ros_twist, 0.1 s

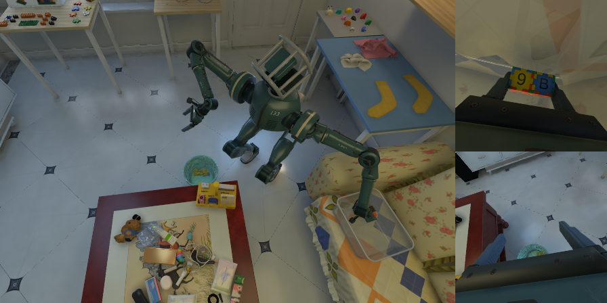R 411 -331 748, 52 -53 -67, -71 -71 1, 110. L 1 767 473, -60 38 -71, -53 -85 -2, 73. Base. Camera 864 367 1738, -41 -33 -85, -67 74 3

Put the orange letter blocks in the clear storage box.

right_twist: {linear: {x: 0.000, y: 0.000, z: 0.000}, angular: {x: 0.00, y: 0.00, z: 0.00}}
right_gripper: {position: 0.110}
left_twist: {linear: {x: 0.000, y: 0.004, z: -0.058}, angular: {x: 0.00, y: 0.00, z: 0.00}}
left_gripper: {position: 0.058}
cmd_vel: {linear: {x: 0.000, y: 0.000}, angular: {z: 0.00}}
